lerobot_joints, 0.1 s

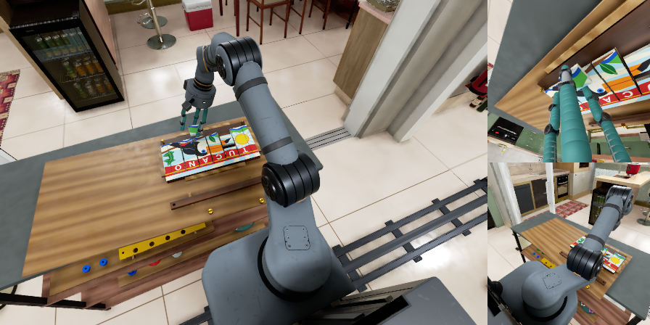R joints 22 -26 53 73 9 63 -24, 675 82 87, 3 36 -93, -7 -93 -36, 58. Torso joints 824. Base. Camera 6 139 767, 52 -22 -82, -39 -92 0
{"j1.pos": 21.7, "j2.pos": -26.0, "j3.pos": 52.6, "j4.pos": 72.6, "j5.pos": 8.9, "j6.pos": 63.2, "j7.pos": -23.7, "grip.pos": 45, "t1.pos": 824.4, "forward.pos": 0.0, "left.pos": 0.0, "turn_left.pos": 0.0}

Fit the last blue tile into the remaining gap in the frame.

{"j1.pos": 21.6, "j2.pos": -25.9, "j3.pos": 52.7, "j4.pos": 72.4, "j5.pos": 8.8, "j6.pos": 63.3, "j7.pos": -23.6, "grip.pos": 40, "t1.pos": 824.5, "forward.pos": -1.0, "left.pos": -52.0, "turn_left.pos": 0.0}
